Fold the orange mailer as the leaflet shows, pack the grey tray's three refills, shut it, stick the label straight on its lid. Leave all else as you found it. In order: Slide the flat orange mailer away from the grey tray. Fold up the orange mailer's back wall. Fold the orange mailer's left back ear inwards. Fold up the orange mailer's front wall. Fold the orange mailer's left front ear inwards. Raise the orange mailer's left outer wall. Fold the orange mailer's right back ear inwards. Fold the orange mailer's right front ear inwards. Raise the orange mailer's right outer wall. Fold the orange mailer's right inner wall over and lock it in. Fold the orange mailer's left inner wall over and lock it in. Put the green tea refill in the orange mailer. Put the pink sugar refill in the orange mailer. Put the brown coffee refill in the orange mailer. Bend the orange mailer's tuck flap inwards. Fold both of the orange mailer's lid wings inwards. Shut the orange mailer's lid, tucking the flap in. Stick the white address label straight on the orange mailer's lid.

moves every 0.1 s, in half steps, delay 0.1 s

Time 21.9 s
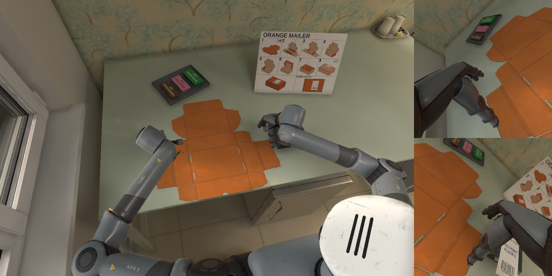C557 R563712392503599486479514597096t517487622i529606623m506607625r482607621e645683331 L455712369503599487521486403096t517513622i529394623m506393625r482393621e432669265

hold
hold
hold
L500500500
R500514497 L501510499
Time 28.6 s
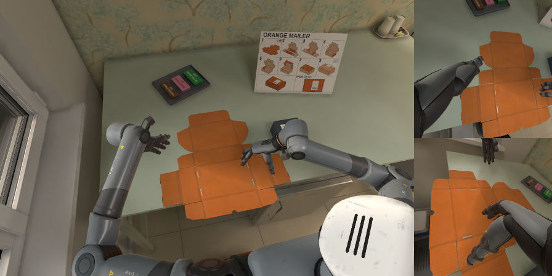C557 R549715354503594467410517540096t517487622i529606623m506607625r482607621e649686325 L466702359579554469521430431027t558397574i533359599m506347602r478356597e433671266

R476506476492468509500 L487496516484484470500i500499499
R476506476492468509500 L487498516484484470500i500499499
R473506476492466509500 L485498516483484469500i500499499
R473506479492466509500 L483498514484484470500i500498497
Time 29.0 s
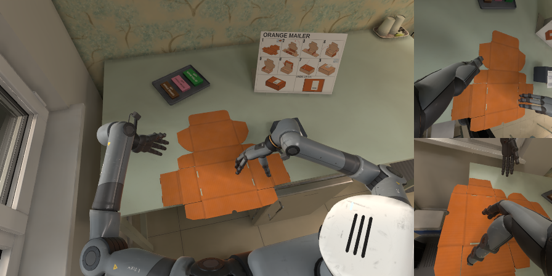C557 R543717348506593463402513516096t517487622i529606623m506607625r482607621e644688328 L464700363592531474511419443027t558397574i533360600m506347602r478356597e435674271

R473508479492468509500 L483502514484486470500i500499498
R470508476492468509500 L482504516484484470500i500498497
R461510462494474506500 L482504516483484469500i500499499
R456512448496484504500 L482504513484484470500i500499499
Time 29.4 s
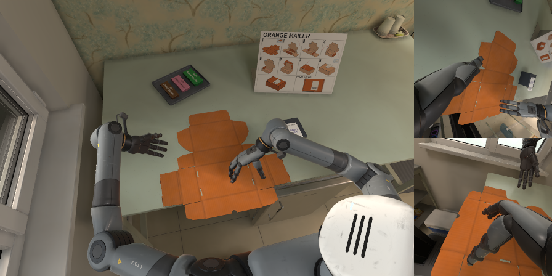C557 R537718343511591459401507491096t517487622i529606623m506607625r482607621e635690331 L460700367598507483498411453027t558397574i533360600m506347602r478356597e438677275

R461518428 L480508512484486470500i500499499
R472524411501498501500 L480510512484484470500i500498497
R487530401 L480510512484484470500i500498497
R497532405 L482510510484484470500i500499499
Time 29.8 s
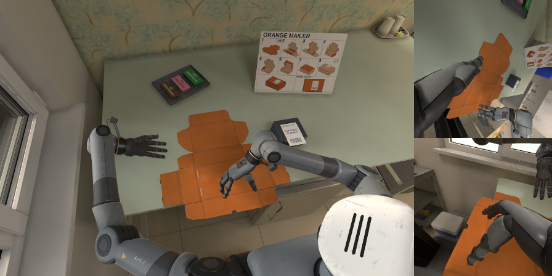C557 R530723327512591459401506486096t517487622i529606623m506607625r482607621e634695328 L456701370598483496483409463027t558397574i533359600m506347602r478356597e441679279

R502526438 L482512510483486469500i500499499
R501520476 L479516510483484469500
R500518500 L478520512484484470500i500499498
R500520503 L477520509484484470500
